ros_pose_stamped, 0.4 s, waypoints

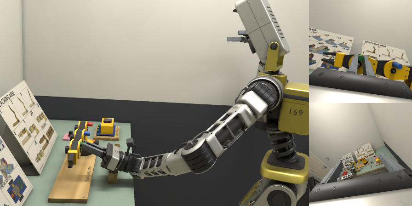R 270 -296 526, 76 64 -7, 59 -74 -31, 110. L 567 463 136, 79 47 39, 51 -86 0, 15. Base. Camera -104 1375 582, 41 -88 -24, -90 -43 7
right_pose: {position: {x: 0.2700, y: -0.2960, z: 0.5262}, orientation: {x: -0.718, y: -0.137, z: -0.596, w: 0.332}}
right_gripper: {position: 0.1100}
left_pose: {position: {x: 0.5673, y: 0.4630, z: 0.1362}, orientation: {x: -0.533, y: -0.147, z: -0.804, w: 0.221}}
left_gripper: {position: 0.0147}
base: {forward: 0.0000, left: 0.0000, turn_left: 0.000}

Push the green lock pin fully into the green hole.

right_pose: {position: {x: 0.2700, y: -0.2961, z: 0.5262}, orientation: {x: -0.718, y: -0.137, z: -0.595, w: 0.332}}
left_pose: {position: {x: 0.5517, y: 0.4545, z: 0.1395}, orientation: {x: -0.573, y: -0.157, z: -0.775, w: 0.214}}
left_gripper: {position: 0.0450}
base: {forward: 0.0001, left: 0.0000, turn_left: 0.000}
